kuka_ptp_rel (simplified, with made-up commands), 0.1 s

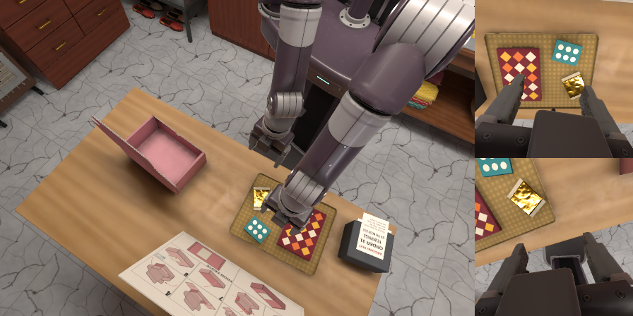R joints -43 51 -8 110 -11 23 45, 383 91 981, 10 -1 -99, 14 -99 2, 80. L joints 8 38 18 95 1 24 1, 490 245 982, 9 0 -100, 16 -99 1, 80. Torso joints 815. Base. Camera 670 265 1656, -29 -29 -91, -73 68 1

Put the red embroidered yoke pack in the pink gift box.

R: PTP_REL {A1 -1.31, A2 1.15, A3 0.01, A4 -1.68, A5 0.79, A6 0.65, A7 0.14}
L: PTP_REL {A1 0.74, A2 1.03, A3 -0.09, A4 -0.98, A5 -0.04, A6 0.34, A7 -0.21}
